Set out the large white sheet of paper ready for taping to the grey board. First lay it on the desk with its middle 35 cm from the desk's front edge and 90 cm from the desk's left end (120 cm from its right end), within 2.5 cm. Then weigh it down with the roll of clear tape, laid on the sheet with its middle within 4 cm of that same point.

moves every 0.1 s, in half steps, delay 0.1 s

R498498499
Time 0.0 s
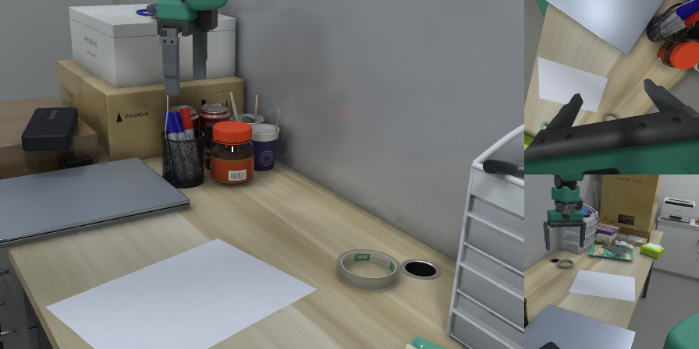C521 R473554497501600500524500597110e424456483

R500502494
R503506484499500498500
R507516469498498491500
R510528451498494485460
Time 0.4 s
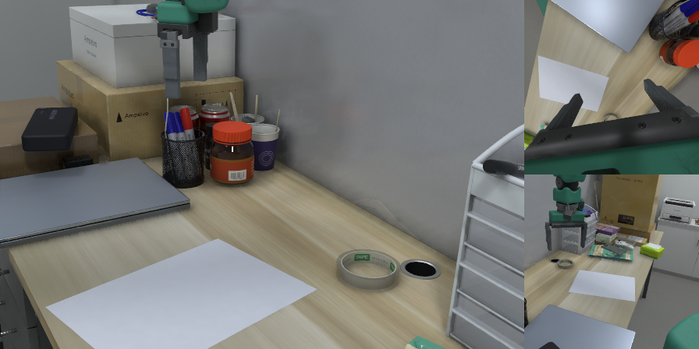C521 R474555495502600500524500597110e424456482

R514542435498492479460
R520556429498490472460
R520564429497490468480
R518564437495490465500
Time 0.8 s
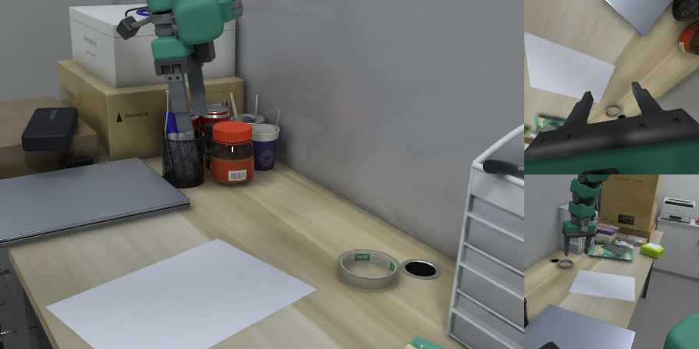C521 R477567481519598499517498598070e423459475

R519562443496488463500
R517564447497488462500
R515570448496488463500
R516572451494490463500
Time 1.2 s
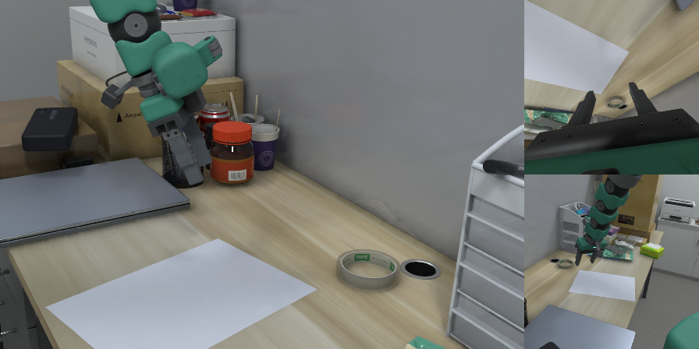C521 R482581469543590499509497600060e423468469

R517578449496490463500
R512584449497490468500
R514580452497492474500
R508572459498496485500
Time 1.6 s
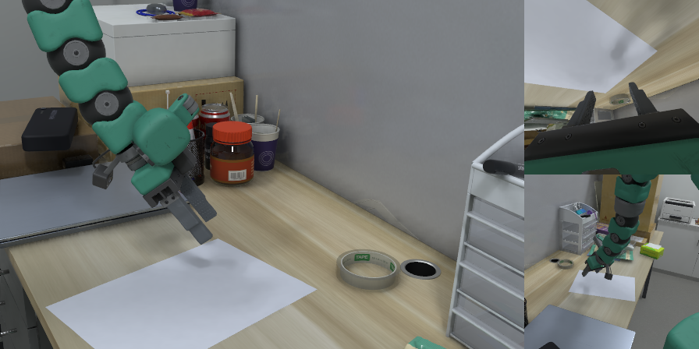C521 R485599458563578500501499600060e428487467

R505554468498498491500
R502536480
R501518490
hold
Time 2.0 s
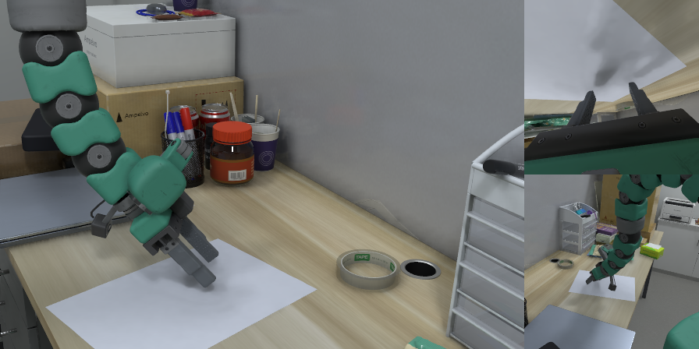C521 R486610452566575500499500600060e432501463

hold
hold
hold
hold
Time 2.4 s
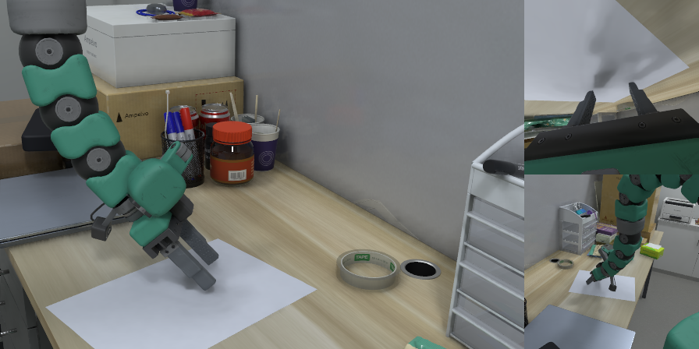C521 R486610452566575500499500600060e433502462

R498496499
hold
R500496500
R500496500
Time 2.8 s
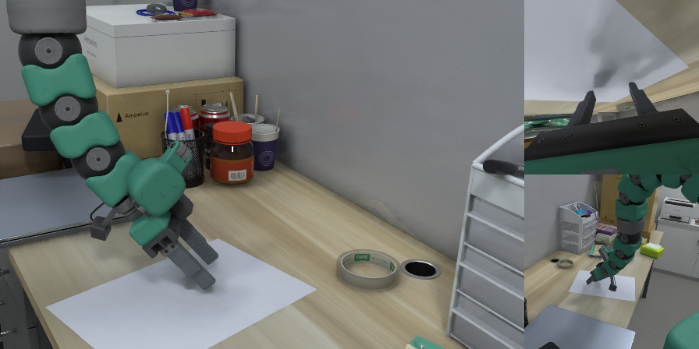C521 R486610452566575500499500600060e433502462

hold
hold
R500502500
R500508500
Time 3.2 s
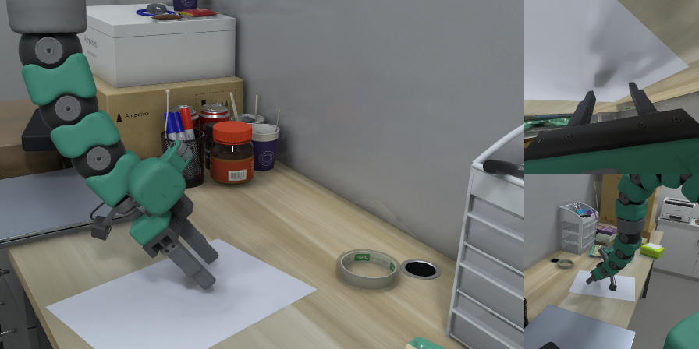C521 R486610452566575500499500600060e433502462

R498510501
R498510501
R498508499
R500498500
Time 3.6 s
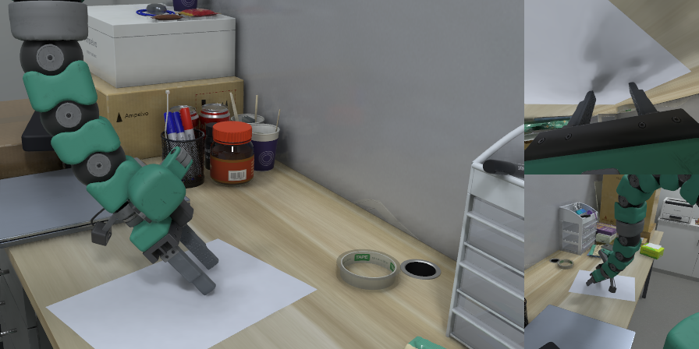C521 R486612452567575500499500600060e433504462

hold
R500498500
hold
hold
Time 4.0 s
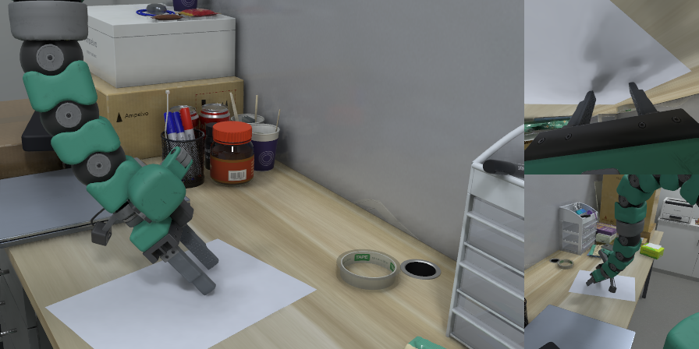C521 R486612452566575500499500600060e433504462

hold
hold
R499500504
R501500511
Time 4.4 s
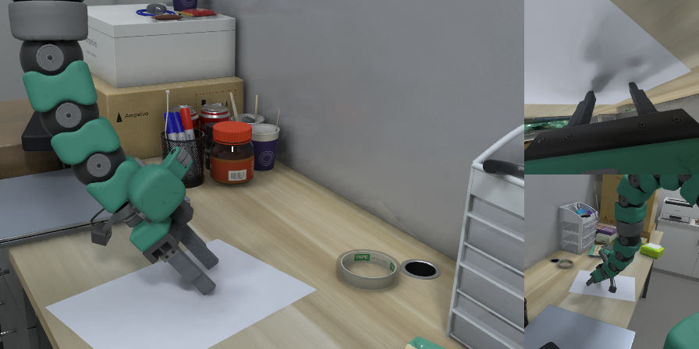C521 R486612452566575500499500600060e433504462

R504502524500498500500
R507502540500496500500
R513502556500494500500
R520502568499492502500
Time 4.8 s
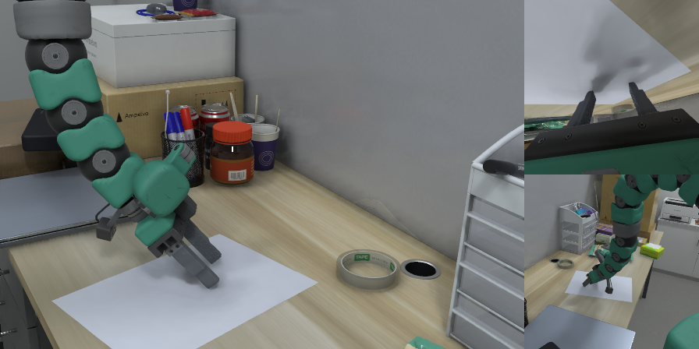C521 R487612458567574501498500600060e433504466

R526502574499492502500
R533502574500490500500
R539502574500488500500
R545502569500488500500
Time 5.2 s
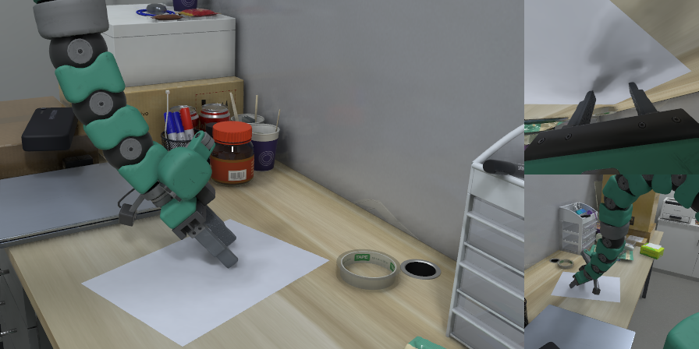C521 R493612473566575506492500600060e434505476

R552502565500490500500
R554502557500490500500
R554500551500492500500
R547500540500494500500
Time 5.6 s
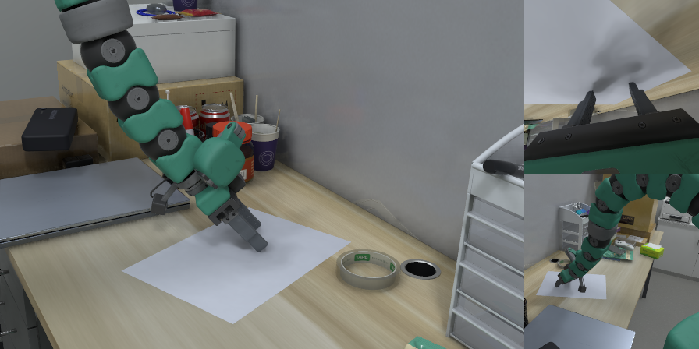C521 R504612485566575510484500599060e437507481

R535502529500496500500
R523502515
R514502508
hold
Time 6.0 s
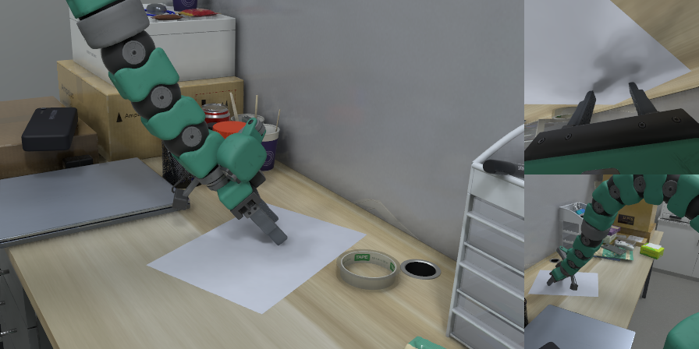C521 R511612490565575512482500598060e440509482

hold
R502502501
R500498500
R501492498
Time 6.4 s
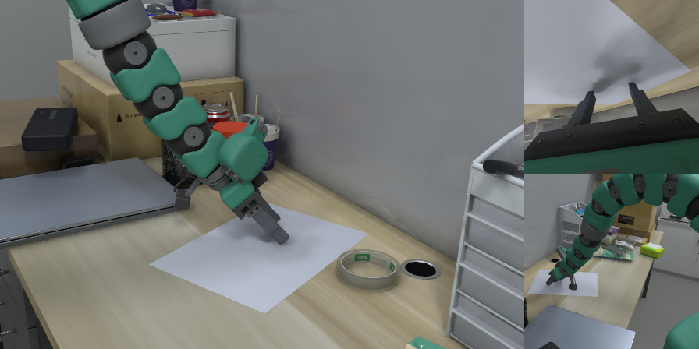C521 R511612491565575512482500598060e440509482

R503484497
R513470485
R523456469501502498540
R538450447501508498540
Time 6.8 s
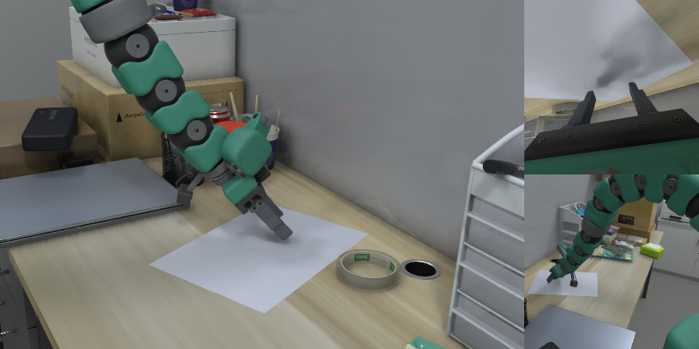C521 R513608488565575512482500598060e440507481

R551456431501512498540
R559468419499514498523
R560476413499514498500
R560484423499512496500
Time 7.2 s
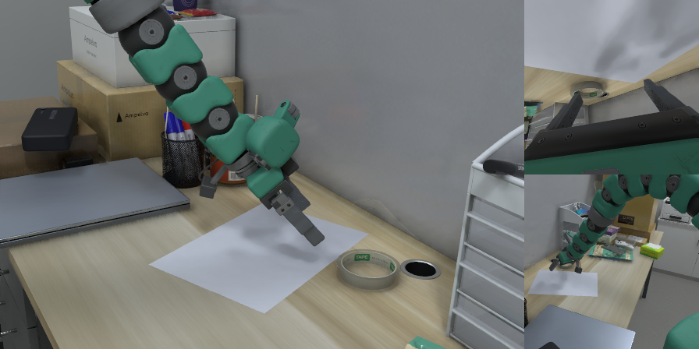C521 R524600473567574506491500600110e444502470

R553494432501510496500
R541502451501506498500
R525508472
R512506489
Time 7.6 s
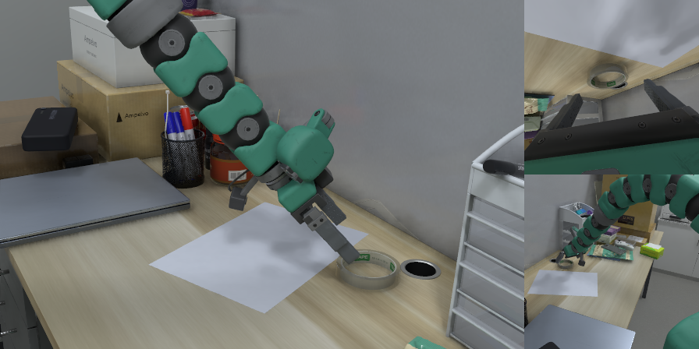C521 R534600460568573502497500600110e449506459

hold
hold
R498496499501500498500
hold
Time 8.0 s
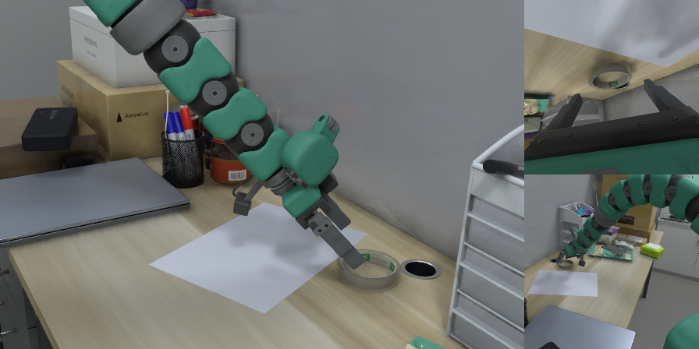C521 R535601459568573502497500600110e450508457

hold
R502498501
R504504499
R513512498
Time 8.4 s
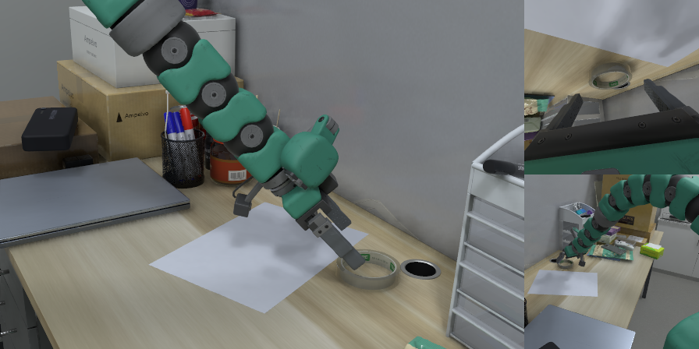C521 R536601459569573502497500600110e450508457

R521522498
R525530499
R525534499
R521524498
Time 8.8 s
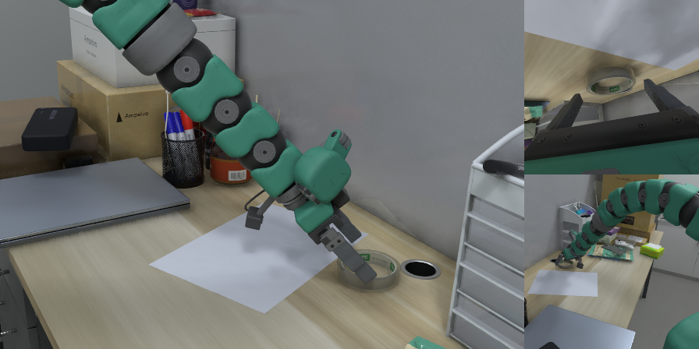C521 R541607459568573502497500600110e453514456

R511518499
R504508501
R502500501
R500496500501500498500
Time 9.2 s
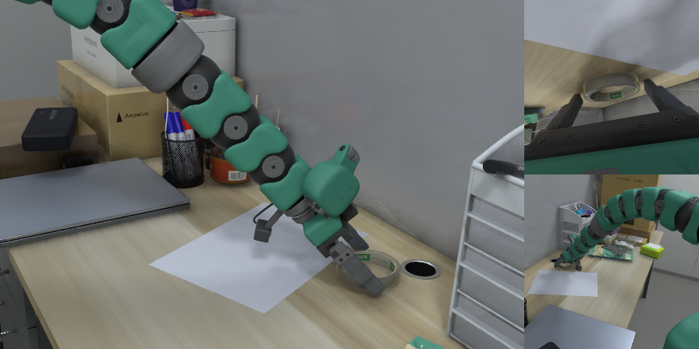C521 R543611459569573502497500600110e455520456

R500496500501500498476
hold
hold
hold
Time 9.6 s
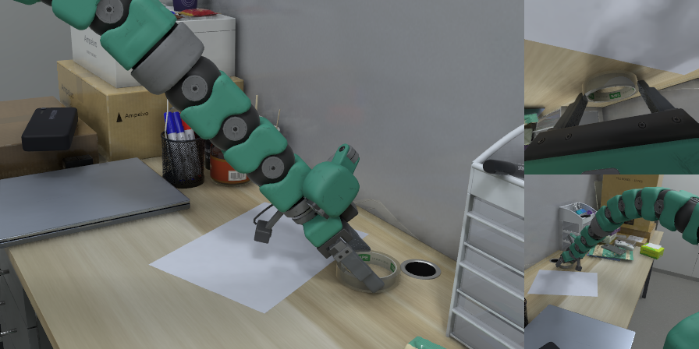C521 R543611459569572502497500600091e455521456

hold
hold
hold
R498494501
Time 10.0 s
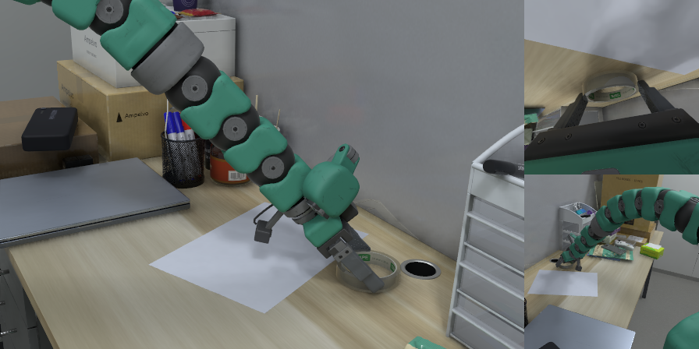C521 R543611459569572502497500600091e455521456

R497486503
R493474504
R473464513
R450458527500496500500
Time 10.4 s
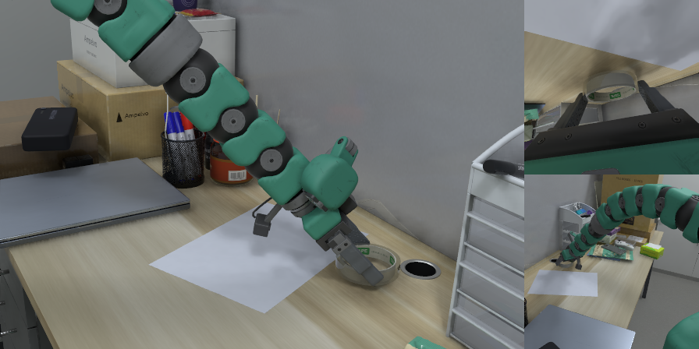C521 R542607459570572502497500600091e454518456

R426462539499494502500
R409472549499492502500
R402488553499490502500
R401502555499488502500
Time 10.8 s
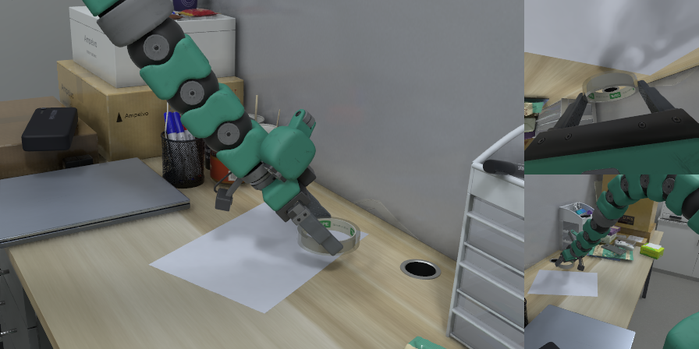C521 R526600468570571505493500600091e448505462

R412516552499490502500
R421530542501494502500
R446538528501496502500
R471536514
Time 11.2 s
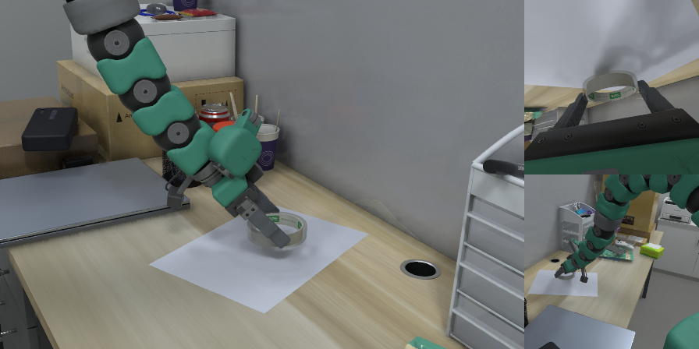C521 R509605478569572509487500599091e440502470

R488526505
R493516502
hold
R498500499
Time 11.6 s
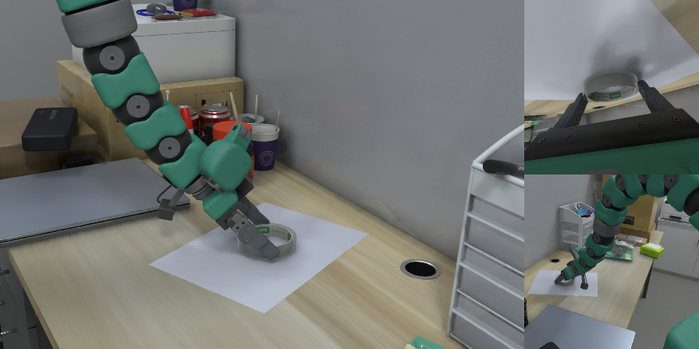C521 R507610479569572510486500599091e440506472

hold
hold
R498498499500500500519
hold
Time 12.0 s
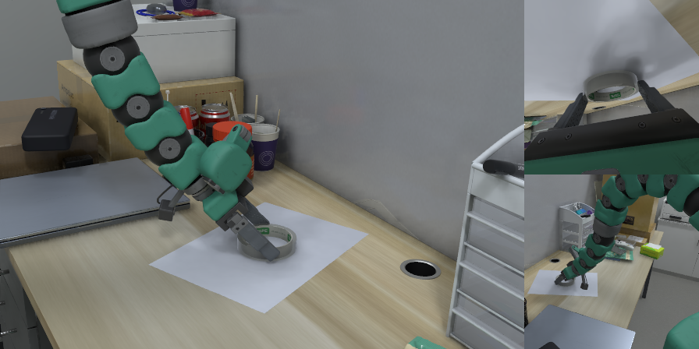C521 R507610479568572510486500599091e440507472

hold
hold
R499496502
R496490501
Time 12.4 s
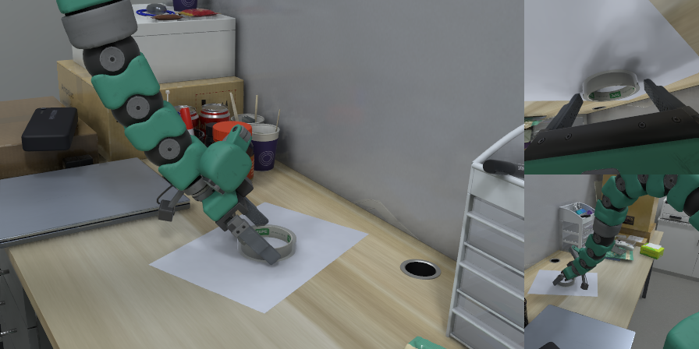C521 R507611479568572510486500599110e440507472

R492480500
R484464497
R476450497
R466434496
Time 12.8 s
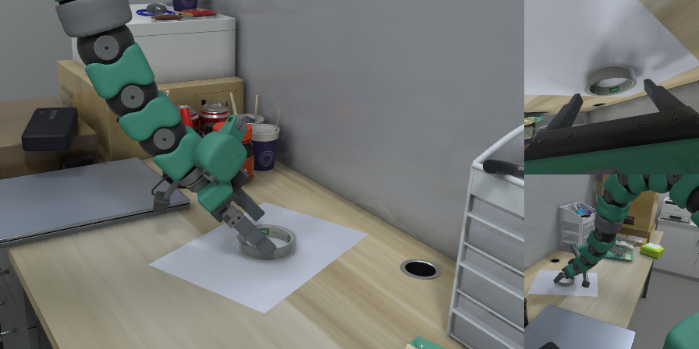C521 R504606478568572510486500599110e439503472

R460424495
R450424492
R450422494
R454436495
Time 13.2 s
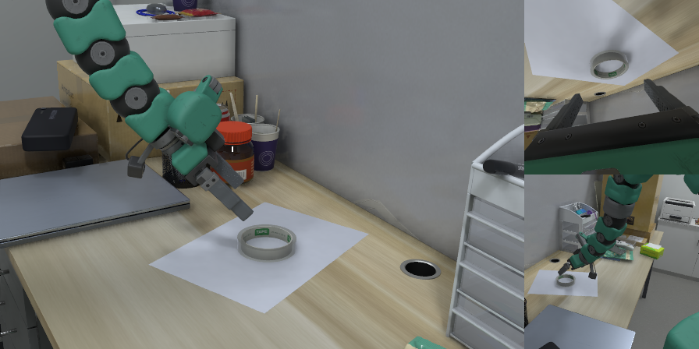C521 R495591477569572510486500599110e431488472

R464448496
R476464497
R484476497
R492488498
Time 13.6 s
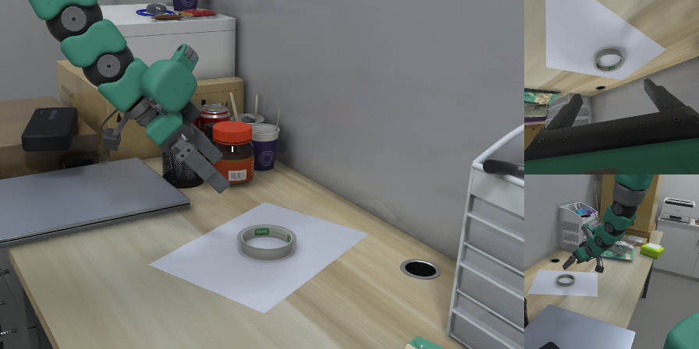C521 R487581476569572510486500599110e423478471

hold
hold
hold
hold
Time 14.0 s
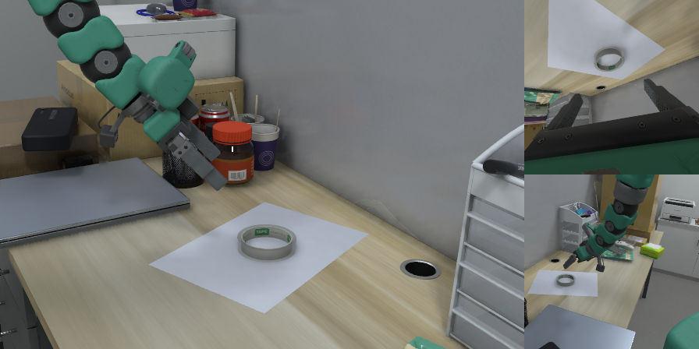C521 R487581476568572510486500599110e422476470

hold
hold
hold
hold
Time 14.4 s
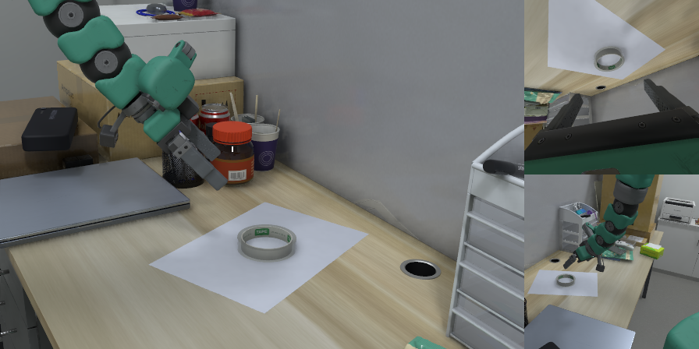C521 R487581476568572510486500599110e422476470

hold
hold
hold
hold
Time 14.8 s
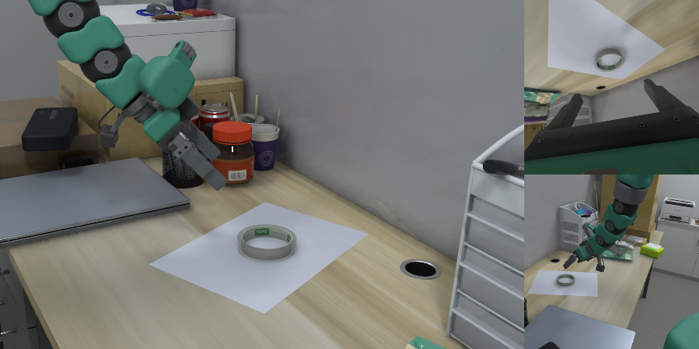C521 R487581476568572510486500599110e422476470

done
